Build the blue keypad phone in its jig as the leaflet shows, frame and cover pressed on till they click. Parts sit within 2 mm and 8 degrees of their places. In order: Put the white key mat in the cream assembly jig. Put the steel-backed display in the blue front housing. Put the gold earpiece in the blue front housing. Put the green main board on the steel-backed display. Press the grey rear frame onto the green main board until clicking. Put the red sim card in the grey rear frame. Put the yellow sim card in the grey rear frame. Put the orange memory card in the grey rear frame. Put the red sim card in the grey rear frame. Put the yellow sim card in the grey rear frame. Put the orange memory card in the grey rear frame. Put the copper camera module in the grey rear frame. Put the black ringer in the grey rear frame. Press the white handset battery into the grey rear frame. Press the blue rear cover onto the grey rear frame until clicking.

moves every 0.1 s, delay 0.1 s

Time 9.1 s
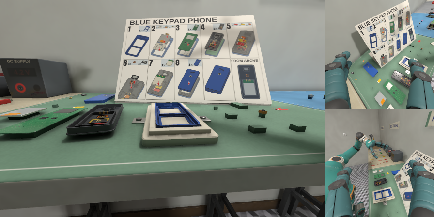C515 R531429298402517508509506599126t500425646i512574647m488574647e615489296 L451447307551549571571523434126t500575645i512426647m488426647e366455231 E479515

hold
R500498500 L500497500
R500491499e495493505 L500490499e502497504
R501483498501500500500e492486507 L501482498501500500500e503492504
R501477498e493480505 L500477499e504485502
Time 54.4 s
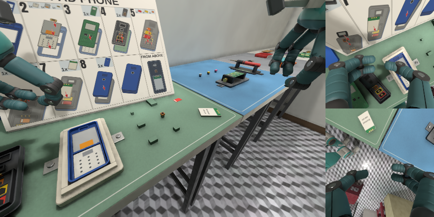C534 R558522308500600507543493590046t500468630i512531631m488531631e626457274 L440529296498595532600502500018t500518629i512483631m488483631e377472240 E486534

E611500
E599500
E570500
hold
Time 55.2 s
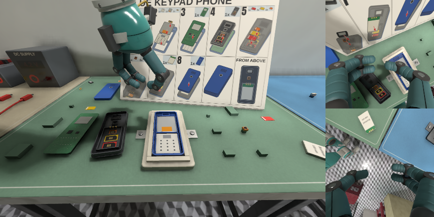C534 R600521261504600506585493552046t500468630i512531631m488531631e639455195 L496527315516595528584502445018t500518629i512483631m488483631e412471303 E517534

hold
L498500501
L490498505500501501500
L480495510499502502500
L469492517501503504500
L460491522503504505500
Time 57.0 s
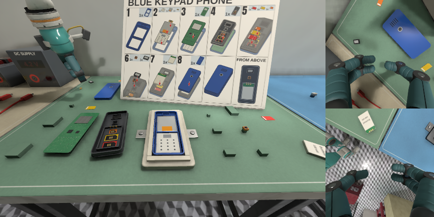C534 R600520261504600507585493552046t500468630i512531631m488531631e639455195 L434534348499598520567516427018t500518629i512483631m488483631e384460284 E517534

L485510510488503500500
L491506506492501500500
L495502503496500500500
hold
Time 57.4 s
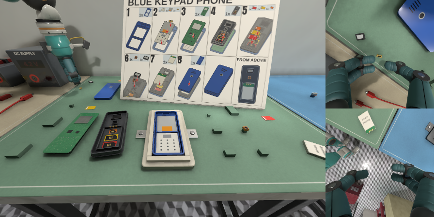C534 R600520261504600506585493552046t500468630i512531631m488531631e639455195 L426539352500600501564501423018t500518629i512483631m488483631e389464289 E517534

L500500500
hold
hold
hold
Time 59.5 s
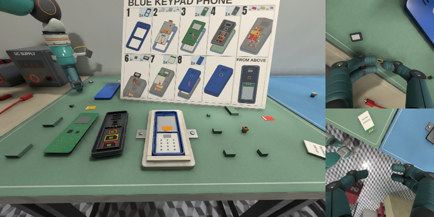C534 R600520261504600506585493552046t500468630i512531631m488531631e639455195 L426546352500600500564500423009t500513630i512487631m488488631e390467290 E517534

Lt500498498i500503498m500501499
hold
Li500503498m500502499
Lt500497499
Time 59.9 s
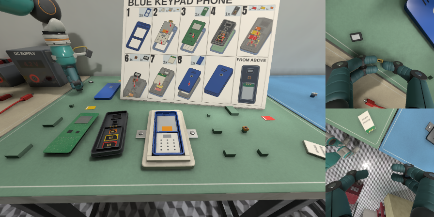C534 R600520261504600506585493552046t500468630i512531631m488531631e639455195 L426546352500600500564500423008t500513629i512487631m488489630e390467290 E517534

hold
hold
L500493500i500504498
L501486500
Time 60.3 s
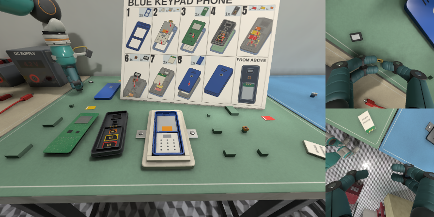C534 R600521261504600506585493552046t500468630i512531631m488531631e639455195 L426545352500600500564500423007t500513629i512487631m488490629e390467290 E517534

L504481498505497501500
L510479493511494501500
L523479485518489500500
L536482477521485498500
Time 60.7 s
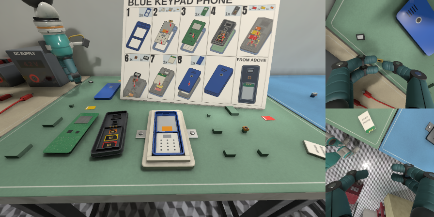C534 R600520261504600506585493552046t500468630i512531631m488531631e639455195 L429537350498599512569510428007t500513629i512487631m488490629e387463287 E517534

L545482472517483494500
L550481470510482491500e504494503
L551483471504482490500
L551486471499482489500
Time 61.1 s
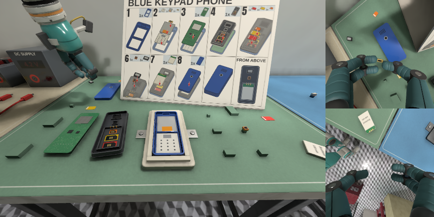C534 R600521261504600507585493552046t500468630i512531631m488531631e639455195 L450528338501594533586516451007t500513629i512487631m488490629e384459283 E517534

L551492470497482489500
L551496470496482489500
L552502471496482489500
L552508471495482489500
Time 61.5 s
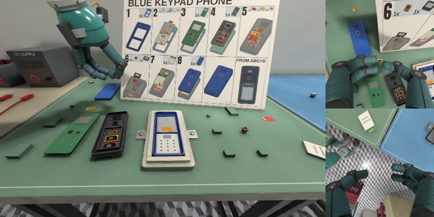C534 R600521261504600506585494552046t500468630i512531631m488531631e639456195 L470526327508595532596501472007t500513629i512487631m488490629e393463292 E517534

L551512472492482491500e541522524
L550514472488482495500
L548515474483483501500
L544514478481484506500
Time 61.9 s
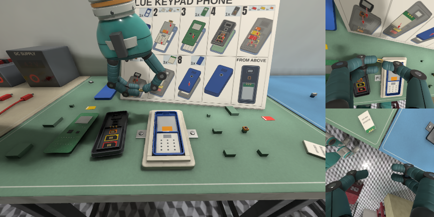C534 R600521261504600506585493552046t500468630i512531631m488531631e639455195 L496531313511597520599488504007t500513629i512487631m488490629e412473303 E517534

L533515484484488507500
L519516490490492506500
L507511496495496503500
hold
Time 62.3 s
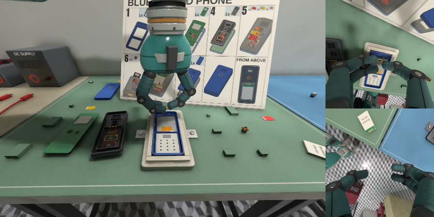C534 R593521260504600506585493552046t500468630i512531631m488531631e632456194 L500538306501600501598499521007t500513629i512487631m488490629e425481307 E517534

hold
L500500500
hold
hold
hold
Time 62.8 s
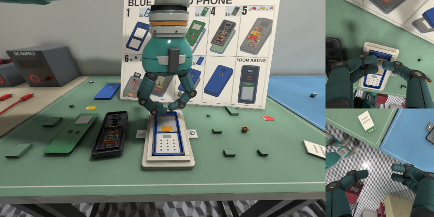C534 R600521261504600506585493552046t500468630i512531631m488531631e639455195 L508538306500600500598500522007t500513629i512487631m488490629e433481308 E517534

L500504501500501500500
L501508503500502500500
L502508502500502500500
L501506501
L500504501
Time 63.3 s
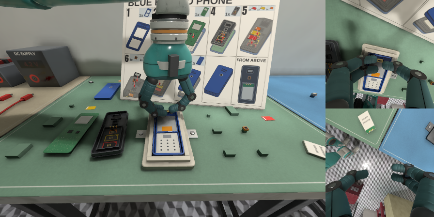C534 R600521261504600506585493552046t500468630i512531631m488531631e639455195 L508540307500600500598500520007t500513629i512487631m488490629e434482308 E517534

hold
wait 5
Lt500499499i500502499
Lt500501500i500501500
Lt500502500i500498500m500498500
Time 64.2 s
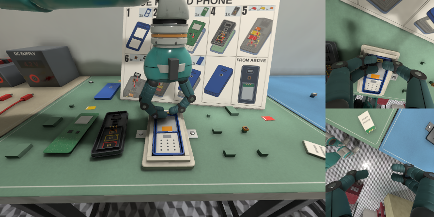C534 R600521261504600506585493552046t500468630i512531631m488531631e639455195 L508542307500600500598500519007t500513629i512487631m488490629e434482307 E517534

Lt500503500i500497500m500497500
Lt500504500i500496500m500494500
Lm500495501
Lm500496501
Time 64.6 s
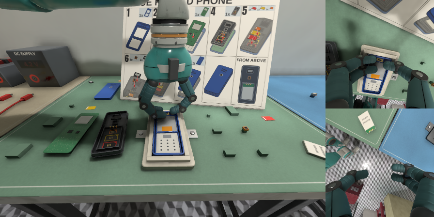C534 R600521261504600506585493552046t500468630i512531631m488531631e639455195 L508542307500600500598500519013t500516629i512485631m488488629e434482307 E517534

hold
hold
hold
L500493499500497500500t500508501i500492500m500492501
L500486498500492500500t500516502i500484501m500483502
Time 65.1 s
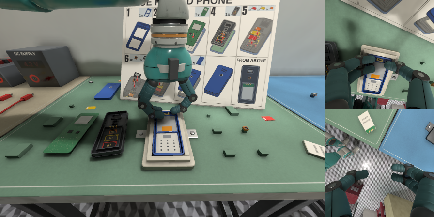C534 R600521261504600506585493552046t500468630i512531631m488531631e639455195 L508541307500600500598500520018t500518629i512483631m488484630e434482307 E517534

L500484494500482500500t500518507i500477512m500476513
L499486489500473501500t500525515i500476515m500475515
L499488485500467501500t500524513i500477511m500477511
L500490482500463500500t500528508i500475505m500476505
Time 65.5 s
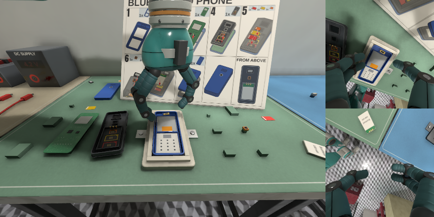C534 R600521261504600506585493552046t500468630i512531631m488531631e639455195 L508535304500600500587500550070t500543641i512456644m488456644e434480308 E517534

L500494480500462500500t500525503i500476502m500477502
L499497479500463501500t500520500
L499500480500467500500i500489500m500488500
L499501484500472500500
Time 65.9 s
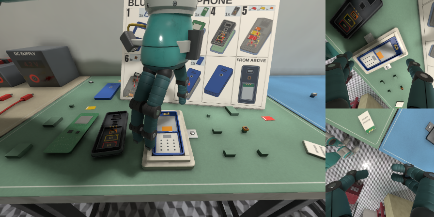C534 R600521261504600506585493552046t500468630i512531631m488531631e639455195 L508532295500600500548500588126t500573646i512430647m488430647e435482308 E517534

L500502488500479500500
L500502492500485500500
Lm500501500
L500500499499498500500
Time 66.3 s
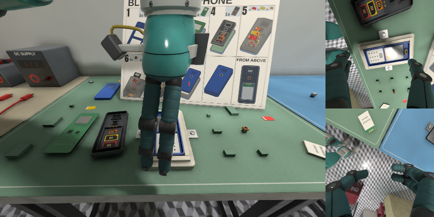C534 R600521261504600506585493552046t500468630i512531631m488531631e639455195 L508533290500600500520500598126t500575645i512426647m488425647e436485307 E517534

L500500500
hold
hold
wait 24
L500507500
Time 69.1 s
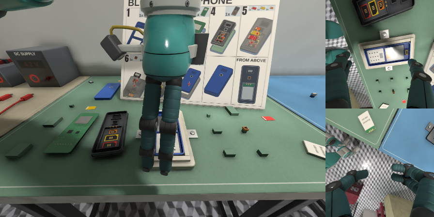C534 R600521261504600506585493552046t500468630i512531631m488531631e639455195 L508533290500600500520500598126t500575645i512426647m488426647e436485307 E517534

L501514500
L501513500
L500509500
L498505500
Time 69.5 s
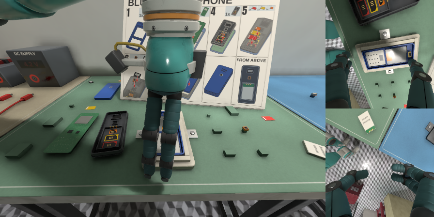C534 R600521261504600506585493552046t500468630i512531631m488531631e639455195 L508538290500600500520500598126t500575645i512426647m488426647e436487306 E517534

L497502500
L496501500
L496501500
hold
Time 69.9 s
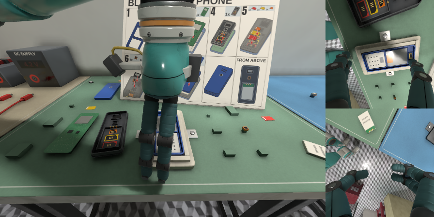C534 R600521261504600506585493552046t500468630i512531631m488531631e639455195 L507539290500600500520500598126t500576645i512426647m488426647e434488306 E517534

L499499500t500498501
L499495500
L500490500t500498501
L500488500t500499500
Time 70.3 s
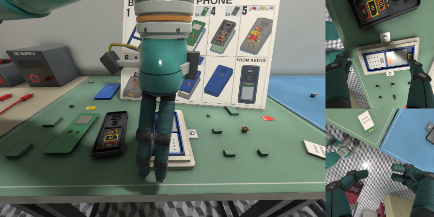C534 R600521261504600506585494552046t500468630i512531631m488531631e639455195 L506538290500600500520500598126t500575646i512426647m488426647e434487306 E517534

L500488501t500501500
L500492500
hold
L500500500
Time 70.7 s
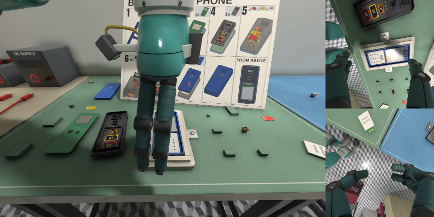C534 R600521261504600507585493552046t500468630i512531631m488531631e639455195 L506533290500600500520500598126t500575646i512426647m488426647e434485307 E517534

hold
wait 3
R489498503500501500500t500498501i500502501m500502501 L492494503501500500500t500491500i500509500m500508500
R477495507500502500500 L482487505502500500500t500488500i500512500m500512500
R464492511499503500500 L471481508503500500500t500490499i500510499
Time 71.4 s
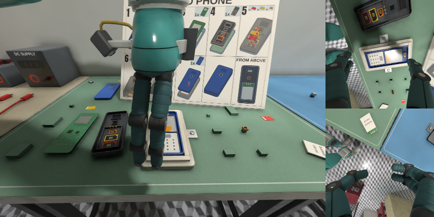C534 R597520262504600506586494551047t500467630i512532631m488532631e639457197 L504531291500600501520499598122t500570646i512431648m488431647e433484307 E517534

R455491513499504501500 L463477511503500500500t500492499i500509499m500510499
R450490514499504501500 L457478513503500500500t500493499i500510499m500510499
R449490514499504501500 L454482513503500500500t500494500i500511500m500511500
R449490515499505501500e476509560 L453488514503500500500t500494500i500512500m500512500
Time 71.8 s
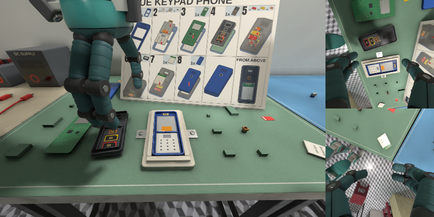C534 R577516267503600505589495546049t500466631i512533632m488533632e636467217 L487522296501600506520494598097t500559645i512444646m488445647e417476304 E517534

R449491515499505501500e472495557 L452494514503500500500t500493500i500512497m500512496
R449494514499505500500e468491553 L451501514503500501500t500492500i500512493m500512493e449478467
R448497514499505501500e465488549 L451507513503500501500t500492500i500513486m500513485
R448499515500504501500e462492545 L454511513503500500500t500491498i500510487m500508490
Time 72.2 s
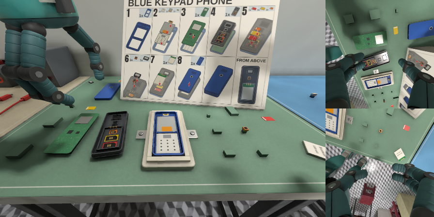C534 R558513273503600504592496540049t500466631i512533632m488533632e624467243 L468520301500600510520490597076t500552645i512458644m488459643e394468292 E517534

R449503515500504501500e459501541 L459515512503500500500t500491494i500504493m500503493
R449507515500505501500e457505536 L468514510503500500500t500491491i500502497m500502497
R450511514499505501500 L477511507502500500500t500491489
R451514514499504501500 L487506503t500496494i500501499
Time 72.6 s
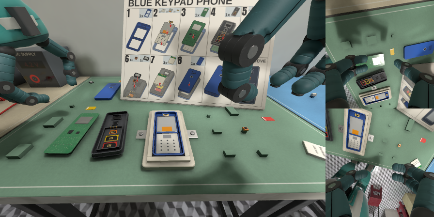C534 R532515280502600503595497532049t500466631i512533632m488533632e605466261 L449526306500599515520486597054t500539638i512468632m488468632e379460277 E517534

R451516514500504501500 L496502501501500500500t500497495m500500499
R452519514500505501500 Lt500498495
R452521514500505501500 Lt500497498i500501499m500501499
R453521514500504501500 Lt500493500i500506498m500506498
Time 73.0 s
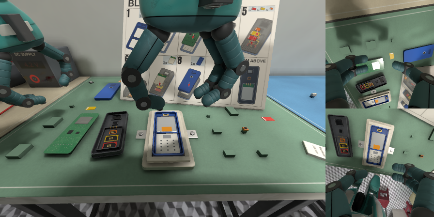C534 R513522286502600501596498527049t500466631i512533632m488533632e585470272 L447527307500599516520485597049t500534631i512469631m488468631e377458274 E517534

R453521514500504501500 Lt500499499i500499500m500499500
R454521513500504502500 Lm500499501
R456520512500504502500 Li500497501m500497501
R465517510500504501500 Lt500501500
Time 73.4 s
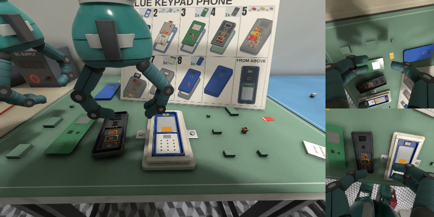C534 R490532292501600500598499520049t500466631i512533632m488533632e564475276 L447527307500599516520485597046t500532629i512469631m488469631e377458274 E517534

R474512508
R487506504
hold
hold
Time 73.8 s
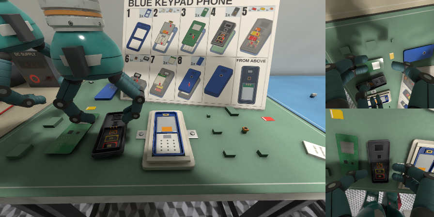C534 R480537295500600500599500517049t500466631i512533632m488533632e552477275 L447527307500599516520485597047t500533630i512469631m488469631e377458274 E517534

R501500500500501500500
hold
hold
hold
R500507501
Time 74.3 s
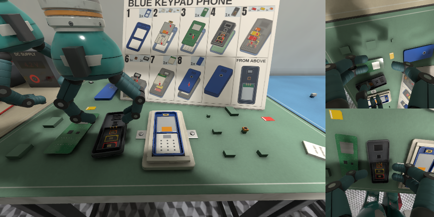C534 R480537295500600500599500516049t500466631i512533632m488533632e552477275 L447527307500599516520485597047t500533630i512469631m488468631e377458274 E517534

R499514502500501500500
R499516502
R500513501500501500500
R500508500
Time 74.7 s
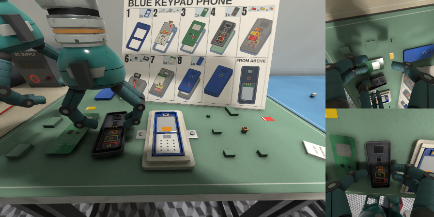C534 R480541296500600500599500515049t500466631i512533632m488533632e551479275 L447527307500599516520485597047t500533630i512469631m488468631e377458274 E517534

hold
hold
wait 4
Rt500505499i500495499m500495499
hold
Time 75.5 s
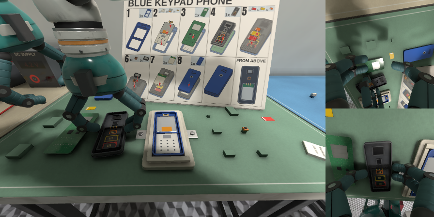C534 R480543296500600500599500515049t500466631i512533632m488533632e551480275 L447527307500599516520485597047t500533630i512469631m488468631e377458274 E517534

hold
Rt500500499i500498499m500500499
Rt500502498i500497499m500499499
hold
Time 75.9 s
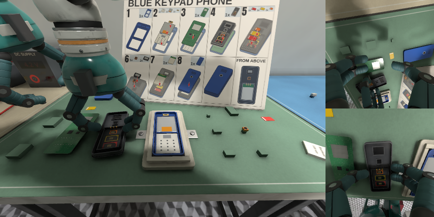C534 R480543296500600500599500515044t500469630i512530631m488530631e551480275 L447527307500599516520485597047t500533630i512469631m488468631e377458274 E517534

Rt500505498i500494499m500496499
hold
Rt500506499m500495499
Rt500507498i500493498
hold
